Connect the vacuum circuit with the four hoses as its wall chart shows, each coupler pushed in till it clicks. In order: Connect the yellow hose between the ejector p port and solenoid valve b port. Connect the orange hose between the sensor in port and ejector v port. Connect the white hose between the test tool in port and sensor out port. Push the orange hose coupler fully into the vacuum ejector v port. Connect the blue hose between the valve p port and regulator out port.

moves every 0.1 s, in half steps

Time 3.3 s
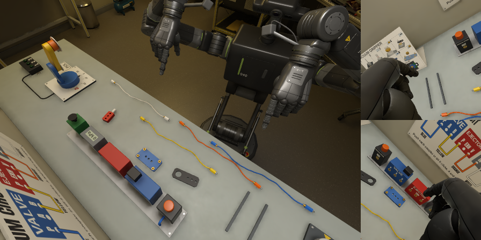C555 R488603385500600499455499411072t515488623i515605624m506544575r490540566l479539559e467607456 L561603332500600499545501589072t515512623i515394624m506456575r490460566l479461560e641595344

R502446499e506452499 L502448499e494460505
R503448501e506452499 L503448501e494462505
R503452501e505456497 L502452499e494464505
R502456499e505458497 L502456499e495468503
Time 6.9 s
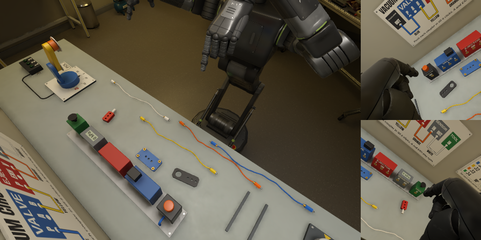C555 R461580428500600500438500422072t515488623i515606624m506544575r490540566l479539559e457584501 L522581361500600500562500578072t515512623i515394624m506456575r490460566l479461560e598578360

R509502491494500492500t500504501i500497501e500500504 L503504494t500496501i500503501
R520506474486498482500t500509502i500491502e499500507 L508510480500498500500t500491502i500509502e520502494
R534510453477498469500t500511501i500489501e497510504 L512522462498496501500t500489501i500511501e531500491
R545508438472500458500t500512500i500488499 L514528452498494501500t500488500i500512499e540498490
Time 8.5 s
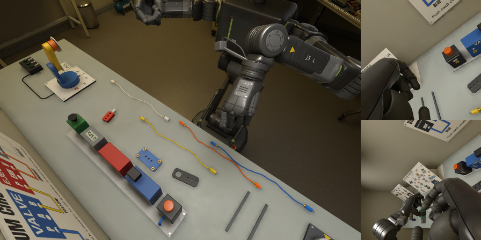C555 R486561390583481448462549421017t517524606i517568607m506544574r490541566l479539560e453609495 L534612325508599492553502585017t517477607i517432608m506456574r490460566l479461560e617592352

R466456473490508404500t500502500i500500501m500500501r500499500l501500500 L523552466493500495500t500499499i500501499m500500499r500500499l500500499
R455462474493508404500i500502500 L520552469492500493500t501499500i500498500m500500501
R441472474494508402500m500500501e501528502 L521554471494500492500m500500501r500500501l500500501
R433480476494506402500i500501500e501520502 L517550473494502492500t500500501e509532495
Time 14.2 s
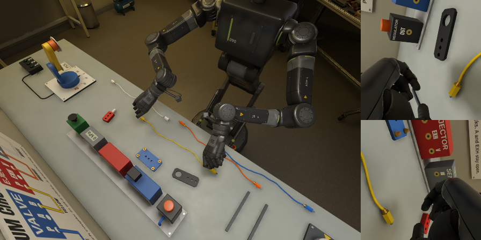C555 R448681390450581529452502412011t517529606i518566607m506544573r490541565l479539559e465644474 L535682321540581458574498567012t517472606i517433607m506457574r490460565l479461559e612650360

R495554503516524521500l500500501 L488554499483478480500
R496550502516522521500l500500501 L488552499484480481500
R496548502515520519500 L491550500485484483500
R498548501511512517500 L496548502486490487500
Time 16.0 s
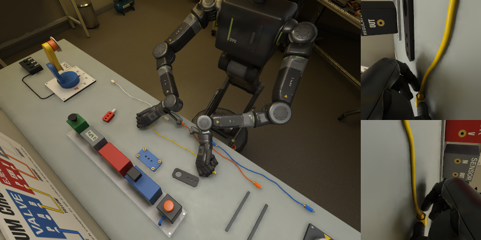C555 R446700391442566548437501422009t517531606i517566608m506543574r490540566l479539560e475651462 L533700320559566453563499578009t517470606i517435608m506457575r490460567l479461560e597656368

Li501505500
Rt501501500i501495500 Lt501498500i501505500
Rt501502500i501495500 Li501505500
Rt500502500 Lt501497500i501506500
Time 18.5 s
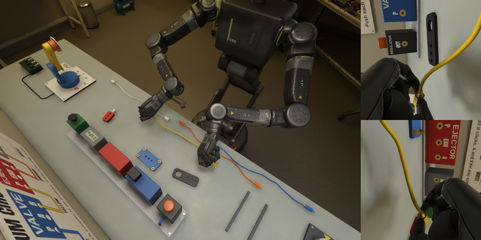C555 R449685389431567528463500407002t518535606i518560607m506545562r490542556l478542551e464644474 L531685323541566438583500555003t518465606i519440608m506455561r490458556l478458550e612651360

R523448492499442498500t502514491i503486492m500500501 L489450522503558501500t502485491i503514492l500500501
R527450491500442496500t501516490i503485491 L485452523503556501500t502483490i503515491
R530452489500442496500t502518488i504483490 L483454527503556501500t502481488i504517489
R531458486500444496500t501519487i502482488 L481458528503558501500i504518489
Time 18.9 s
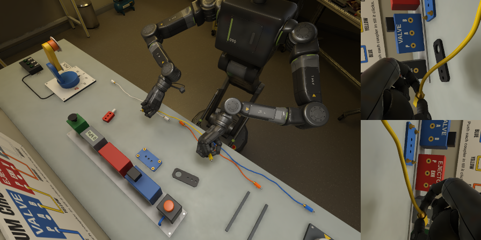C555 R454675386427568496506500400002t518535606i519560608m506545563r490543555l478542551e459637485 L527675327512567427599500516003t518465606i519441607m506455562r490457556l478458551e623645357

R533466485501444497500t502521487i503481488 L481464528504558500500t502479487i503519488
R536478483501442497500e484464531 L477478530504558500500i504519488e536460486
R537490481501442497500 L474490532504558500500
R537498481500442496500 L474498532504558500500
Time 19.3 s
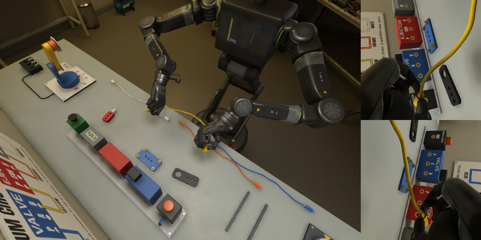C555 R461670381434569470542501409002t518536606i518560608m506545563r490543555l478542551e456631491 L521670333484569429597499478002t518465606i519441608m506455562r490457556l478458551e629638354

R539500480502442495500 L472500533504556500500
R535498482501448497500 L475500531502550499500
R532498483501456497500 L478500527502544499500
R525500487501466497500 L483498520502534499500
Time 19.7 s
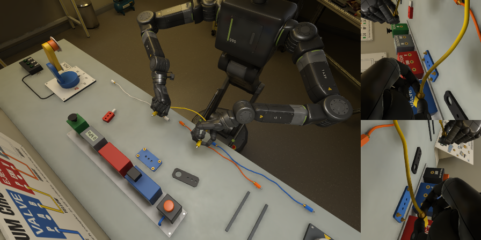C555 R469670377449570450570501429002t518536606i518560608m506545563r490543555l478542551e454625491 L515671339462570439585499447002t518465606i519441608m506455562r490457556l478458551e630632353

R518498491501476497500t502519487i504482489 L488498515503524501500
R511498494500486500500t501517489i503484491 L494498510503514501500t502483489i503516491l501500500
Rt500513492i502488494m500500499l500501499 Lt501487493i502512494m500500499r500499499l500500499
Rt500509494i501491495 Lt501490494i502509495
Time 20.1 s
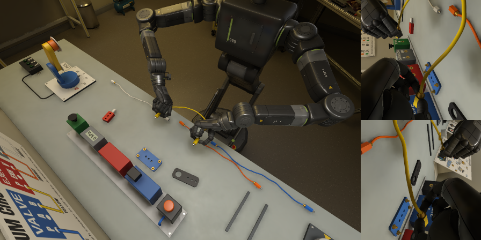C555 R471670375456571445578500437002t518536606i519560608m506545563r490543555l478542551e454622490 L513671341456571445578500437002t518465606i518441608m506455562r490457556l478458551e630630352

hold
Rl500500501 Lt500490494l501500500
hold
hold
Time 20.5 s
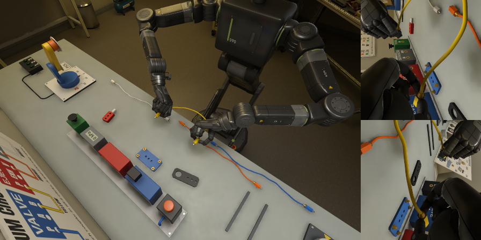C555 R471670375456571445578500438002t518535606i518560608m506545562r490543555l478543551e454622489 L513671341455571445578500437002t518465606i519441608m506455561r490456555l478458550e630630352

L501498502
hold
hold
B504499500
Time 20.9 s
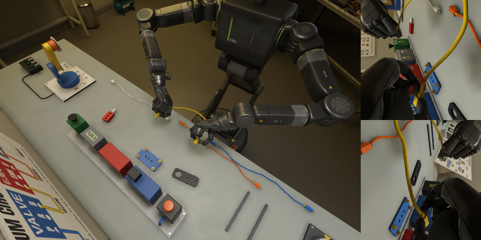C555 R471670375456571445578500437003t518535606i518560608m506545562r490543555l478543551e454622489 L513671341456571445578500437002t518465606i519441608m506455561r490456555l478458550e630630352

B514496499
R500500500 B528491498
B540487497
B547485497
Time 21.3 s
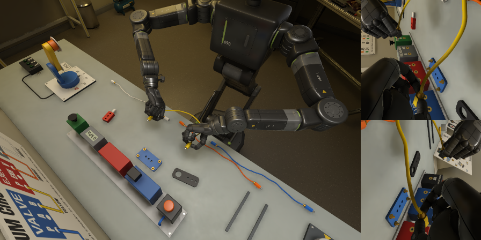C555 R460670369455570445578500437003t518535606i518560608m506545562r490543555l478543551e446622484 L502670334455571445577500437002t518465606i519441608m506455561r490456555l478458550e620630346

L492502497499500498500 B549485497
B544487497
B534490498
B520494499
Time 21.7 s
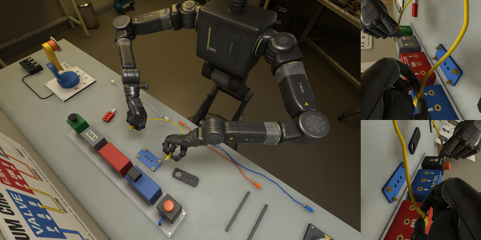C555 R444671359455571446577500436003t518535606i518560608m506545562r490543555l478543551e430622475 L486671325455571446577500436002t518465606i519441608m506455561r490456555l478458550e603630334

hold
hold
hold
hold
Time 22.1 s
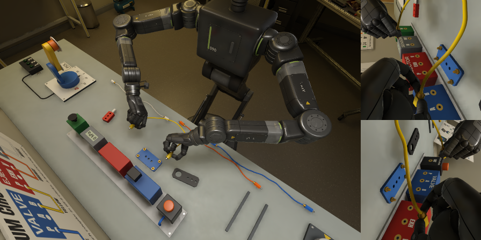C555 R445670360455570445577500436003t518535606i518560608m506545562r490543555l478543551e428622474 L486670325455570445577500436002t518465606i519441608m506455561r490456555l478458550e602630333

hold
hold
hold
hold
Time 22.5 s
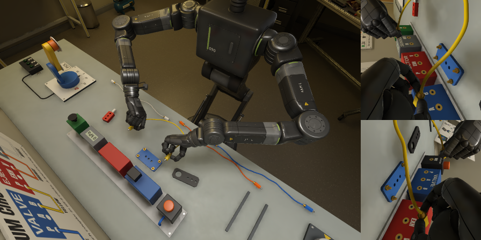C555 R444671359455571446577500436003t518535606i518560608m506545562r490543555l478543551e428622473 L485671324455571445577500436002t518465606i519441608m506455561r490456555l478458550e602630333

hold
hold
hold
R507512487 L515504490
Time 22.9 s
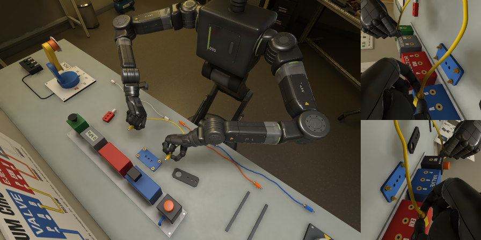C555 R444671359455571446577500436003t518535606i518560608m506545562r490543555l478543551e428622473 L486671324455571445577500436002t518465606i519441608m506455561r490456555l478458550e602630333

R515526472t501511494i502490495m500500501l501499500 L529508478t502489494i501510495m500500501r500501501l500500501
R526546450500498500500 L542512467
R532560436500496500500 L543514466
R535568428 L539512471500498500500
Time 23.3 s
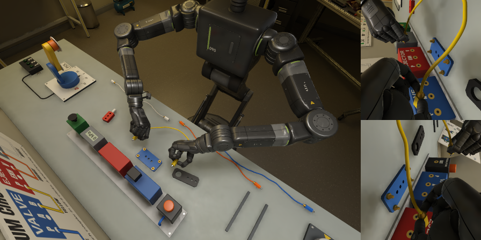C555 R449680349456571445578500438002t518535606i518560608m506545563r490543555l478542551e431627464 L493673318455571445577500436003t519465606i518441608m506455562r490457556l478458551e608629334

R529568426500496500500t502514492i503487493 L529508478
R512550433t502516491i503485492 L515502490
R493528443t502518489i502483490 L507500496500500500500
R481508458t503520487i502481488
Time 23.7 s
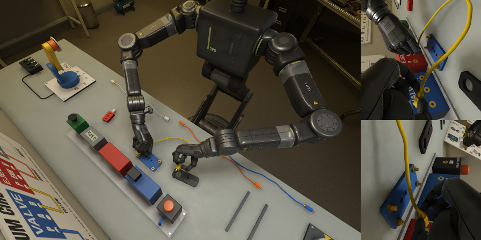C555 R451689337457571445579500439002t517535606i518560608m506545563r490543555l478542551e437631450 L496674316455571445578500437003t519465606i518441608m506455562r490457556l478458551e611629335

R481500472t503522485i504479486
R488498486t503519488i504482489m500500499
R495498496t502515491i503486492r499501499l500501499
Rt501511493i502490494
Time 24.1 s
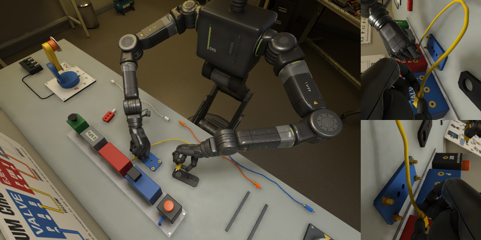C555 R448690333457571445579500439002t518535606i519560608m506545562r490544555l478542550e439631446 L496674316455571445578500437003t519465606i518441608m506455562r490457556l478458551e611629335

hold
Rr500499500
hold
hold
R500498504 L498498505
